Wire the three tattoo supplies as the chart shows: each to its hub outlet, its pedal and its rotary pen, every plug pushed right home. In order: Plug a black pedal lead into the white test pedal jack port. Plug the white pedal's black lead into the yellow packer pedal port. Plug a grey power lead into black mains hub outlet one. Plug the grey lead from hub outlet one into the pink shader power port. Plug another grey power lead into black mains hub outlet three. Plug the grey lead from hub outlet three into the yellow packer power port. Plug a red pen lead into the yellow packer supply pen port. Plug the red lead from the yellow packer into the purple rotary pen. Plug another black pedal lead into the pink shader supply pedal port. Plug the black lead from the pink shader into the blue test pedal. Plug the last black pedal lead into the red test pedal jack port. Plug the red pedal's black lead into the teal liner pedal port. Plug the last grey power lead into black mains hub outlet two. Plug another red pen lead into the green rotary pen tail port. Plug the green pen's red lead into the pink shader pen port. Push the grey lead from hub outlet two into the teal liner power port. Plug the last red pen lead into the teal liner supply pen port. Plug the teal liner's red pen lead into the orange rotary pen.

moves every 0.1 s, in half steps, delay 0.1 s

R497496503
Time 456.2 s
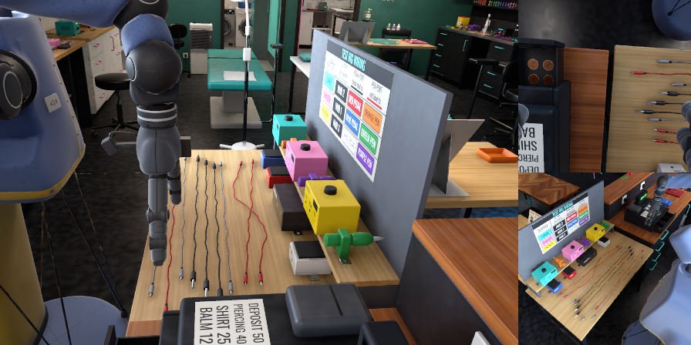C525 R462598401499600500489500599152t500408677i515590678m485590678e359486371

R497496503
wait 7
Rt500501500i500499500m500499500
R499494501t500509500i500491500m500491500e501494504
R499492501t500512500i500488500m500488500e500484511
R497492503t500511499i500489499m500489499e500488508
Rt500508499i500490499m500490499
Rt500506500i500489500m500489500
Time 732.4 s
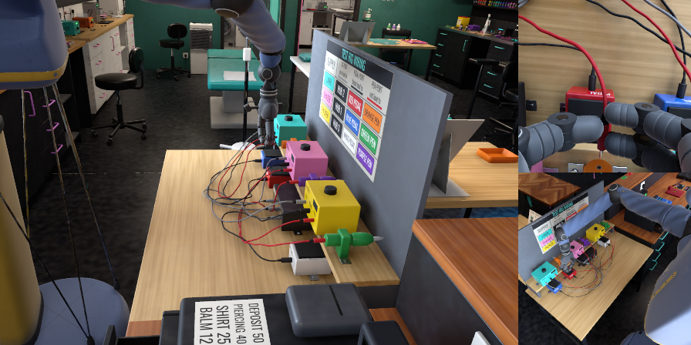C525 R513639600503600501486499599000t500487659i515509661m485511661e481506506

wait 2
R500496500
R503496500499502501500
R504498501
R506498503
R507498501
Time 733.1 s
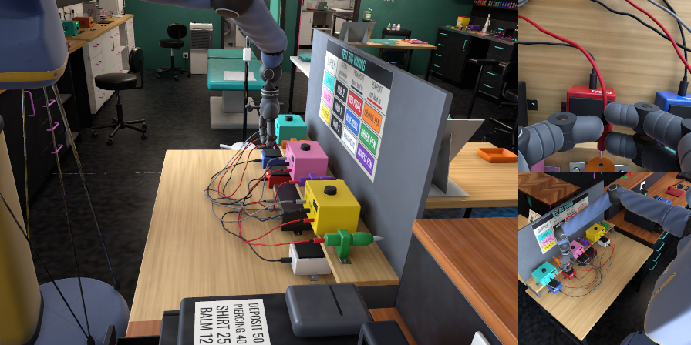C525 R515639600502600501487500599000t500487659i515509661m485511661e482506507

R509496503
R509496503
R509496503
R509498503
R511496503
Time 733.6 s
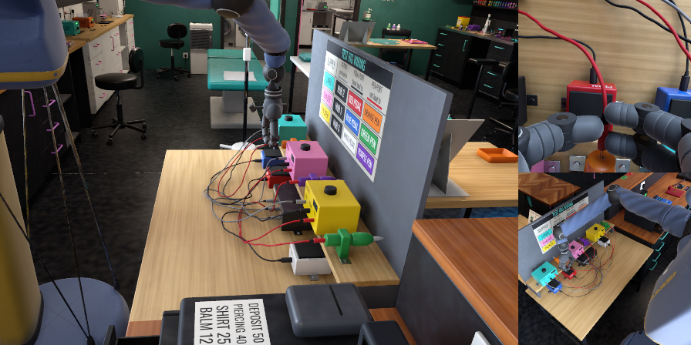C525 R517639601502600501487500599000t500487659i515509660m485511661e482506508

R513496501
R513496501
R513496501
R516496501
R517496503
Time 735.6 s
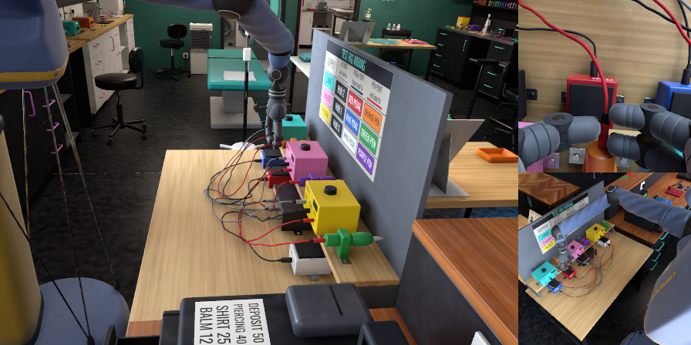C525 R520639601502600500487500599026t500474660i515523660m485523660e482506509

R494492500t500490502m500511501
R489478500m500505500
R482458499t500499500
R469432498t500501498
R456416496t500501498e498454473
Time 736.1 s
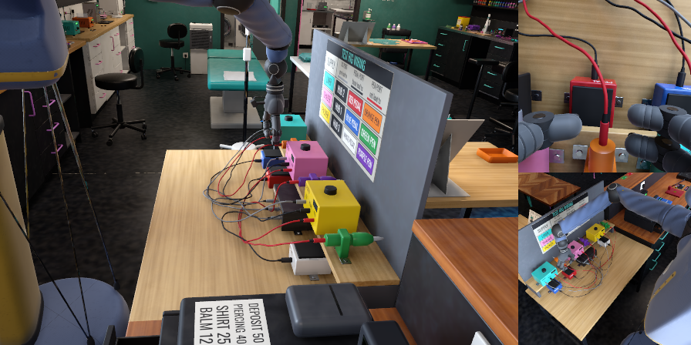C525 R515628600502600500487500599040t500468659i515530660m485531660e482502505

R433424494
R409446493
R394464492e497484472
R390474490
R390478490
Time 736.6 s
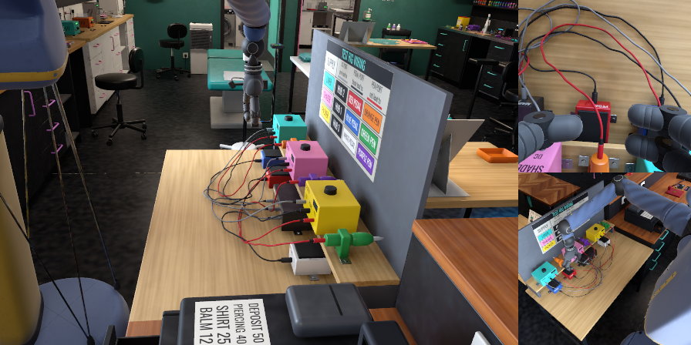C525 R493617598503600501487500599040t500468659i515530660m485531660e481494496

R390478490499502504500
R387476490
R388476492e500448506
R390478490e502416518
R398478493e500440520
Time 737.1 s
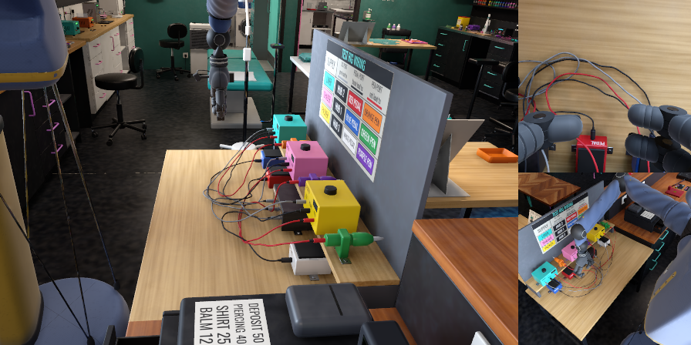C525 R465611595502600501488500599040t500468659i515530660m485531660e480485496

R418484493499498504500e500480503
R443488495
R470494496
R487498499
hold
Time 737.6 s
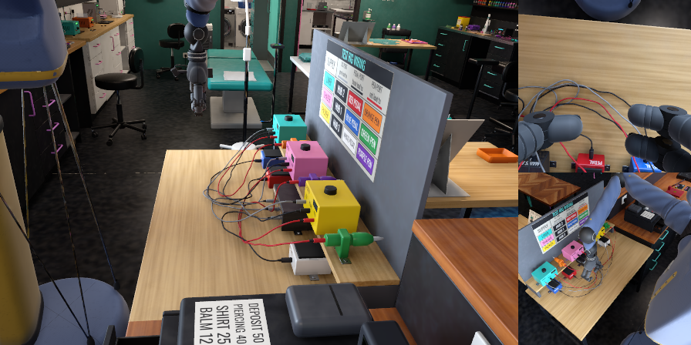C525 R452609593501600500487500599040t500468659i515530660m485531660e480482498

hold
hold
hold
R496498501
R496498504
hold
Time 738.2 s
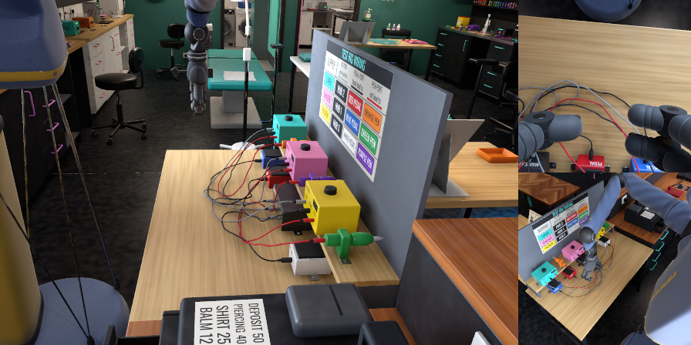C525 R452609593500600500487500599040t500468659i515530660m485531660e480482498

hold
hold
hold
hold
hold
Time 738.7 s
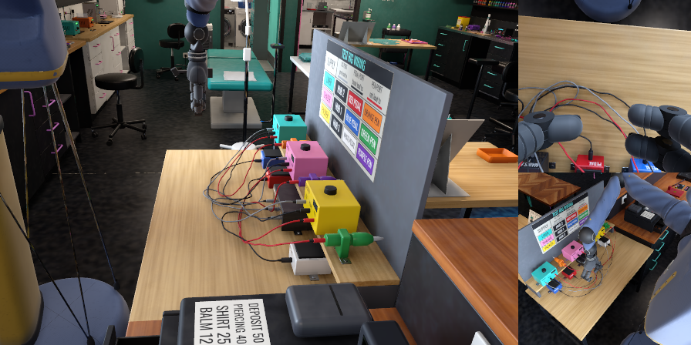C525 R452609593500600500487500599040t500468659i515530660m485531660e480482498

hold
hold
hold
hold
hold
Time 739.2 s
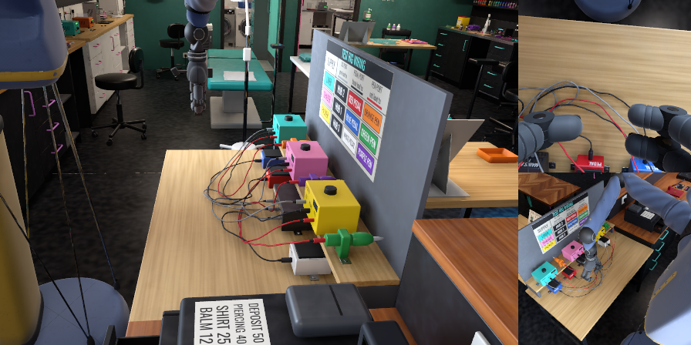C525 R452609593500600500487500599040t500468659i515530660m485531660e480482498

done
